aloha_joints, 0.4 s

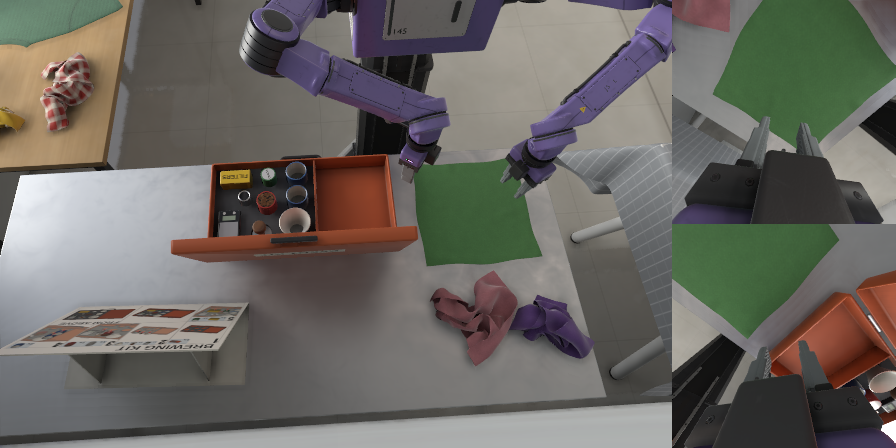R joints 114 24 61 112 -53 -78 47, 412 -45 162, 0 -1 -100, 82 -58 0, 41. L joints 122 46 43 115 -59 -69 14, 458 202 135, 3 -4 -100, -88 -47 -1, 40. Torso joints 837. Base. Camera 958 -257 1111, -40 2 -92, 7 100 -1
[2.128, 0.811, 0.754, 2.006, -1.037, -1.201, 0.240, 0.43, 1.988, 0.424, 1.071, 1.958, -0.927, -1.362, 0.814, 0.44, 0.837, 0.000, 0.000, 0.000]

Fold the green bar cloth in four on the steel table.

[1.947, 0.757, 0.792, 1.721, -1.011, -1.196, -0.118, 0.43, 1.784, 0.207, 1.107, 1.560, -0.951, -1.379, 0.533, 0.44, 0.837, 0.000, 0.000, 0.000]
